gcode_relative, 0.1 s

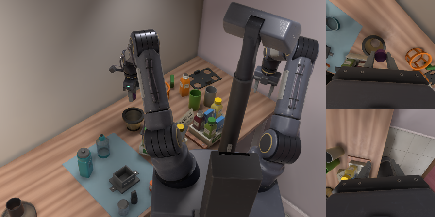R 547 -254 961, 0 0 -100, -45 -90 0, 58. L 504 353 931, 0 0 -100, 98 -22 0, 33. Base. Camera -805 204 2092, 73 0 -68, 4 -100 4

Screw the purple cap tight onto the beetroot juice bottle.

T2 G91 G1 X-4.9 Y-27.9 Z1.5 A-0.1 B0.1 C3.6 S28.2
